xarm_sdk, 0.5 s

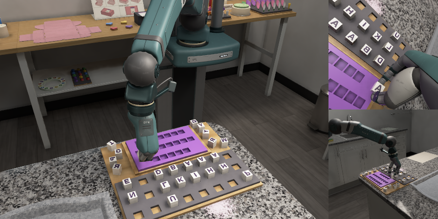R 589 -361 67, -49 -7 -87, 87 -6 -48, 8, tips 15 30 124, 16 62 125, 7 44 69. Base. Camera 1143 -484 561, -80 26 -54, 31 95 0
arm.set_servo_cartesian([589.1, -361.2, 66.6, -151.0, 5.2, 89.0])
arm.set_gripper_position(72)
arm.move_thumb(15.1, 29.6, 124.5)
arm.move_index(15.6, 61.7, 125.5)
arm.move_middle(6.6, 43.7, 69.0)
base.move(0.0, 0.0, 0.0)

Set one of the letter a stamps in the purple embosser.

arm.set_servo_cartesian([589.9, -360.9, 47.3, -150.6, 4.5, 87.4])
arm.set_gripper_position(0)
arm.move_thumb(15.8, 34.8, 123.5)
arm.move_index(16.3, 56.4, 124.0)
arm.move_middle(6.5, 43.6, 69.4)
